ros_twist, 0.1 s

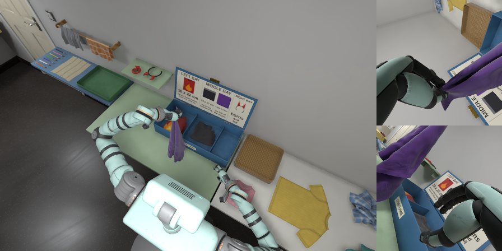R 383 -30 241, 31 48 -82, 49 66 57, 43, tips 12 11 104, 18 68 106, 3 67 106. L 424 260 582, 80 23 -56, -22 97 9, 0, tips 11 -39 102, 18 -44 105, 2 -43 104. Base. Camera -79 -102 1385, 48 28 -83, 51 -86 1

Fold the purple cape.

right_twist: {linear: {x: 0.016, y: -0.014, z: -0.018}, angular: {x: 0.19, y: 0.46, z: -0.06}}
right_gripper: {position: 0.042}
right_thumb: {thumb_x: 0.000, thumb_y: 0.000, thumb_z: 0.000}
right_index: {index_x: 0.000, index_y: 0.000, index_z: 0.000}
right_middle: {middle_x: 0.000, middle_y: 0.000, middle_z: 0.000}
left_twist: {linear: {x: -0.001, y: -0.023, z: -0.003}, angular: {x: 0.11, y: -0.12, z: -0.44}}
left_gripper: {position: 0.000}
left_thumb: {thumb_x: 0.000, thumb_y: 0.000, thumb_z: 0.000}
left_index: {index_x: 0.000, index_y: 0.000, index_z: 0.000}
left_middle: {middle_x: 0.000, middle_y: 0.000, middle_z: 0.000}
cmd_vel: {linear: {x: 0.000, y: 0.000}, angular: {z: 0.00}}
